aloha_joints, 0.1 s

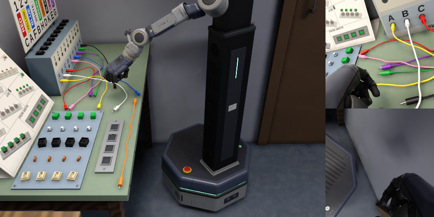R joints 73 -40 3 93 11 -52 -83, 71 -241 694, -50 0 -87, 87 0 -50, 9, tips 18 30 107, 18 65 108, 6 43 74, -10 40 66, -21 39 60. L joints 10 -62 40 107 19 -23 52, 45 467 843, 22 -3 -98, -8 -100 1, 10, tips 17 -30 106, 18 -65 108, 6 -44 74, -10 -40 66, -22 -39 59. Torso joints 691. Base. Camera -1093 826 1531, 73 -37 -58, -47 -88 -4
[0.172, -1.083, 0.690, 1.869, 0.335, -0.406, 0.904, 0.10, 0.017, -0.030, 0.106, 0.018, -0.065, 0.108, 0.006, -0.044, 0.074, -0.010, -0.040, 0.066, -0.022, -0.039, 0.059, 1.282, -0.695, 0.058, 1.621, 0.195, -0.909, -1.446, 0.10, 0.018, 0.030, 0.107, 0.018, 0.065, 0.108, 0.006, 0.043, 0.074, -0.010, 0.040, 0.066, -0.021, 0.039, 0.060, 0.691, 0.000, 0.000, 0.000]

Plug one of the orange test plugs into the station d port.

[0.131, -1.157, 0.683, 1.820, 0.497, -0.293, 0.762, 0.10, 0.016, -0.029, 0.106, 0.017, -0.065, 0.108, 0.006, -0.043, 0.073, -0.010, -0.040, 0.065, -0.021, -0.039, 0.059, 1.282, -0.694, 0.059, 1.619, 0.197, -0.907, -1.447, 0.10, 0.017, 0.029, 0.106, 0.018, 0.065, 0.108, 0.006, 0.043, 0.074, -0.010, 0.040, 0.066, -0.021, 0.039, 0.059, 0.692, 0.000, 0.000, 0.000]
